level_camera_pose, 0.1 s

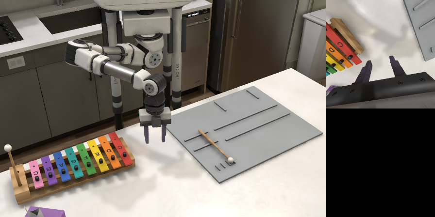R -31 908 1059, 0 99 -12, 99 2 16, 50. Base. Camera 1041, 0 59 81, 100 0 0
R492727515500599488599502516050 B500500500

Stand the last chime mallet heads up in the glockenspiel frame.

R506727518498600498597502524050
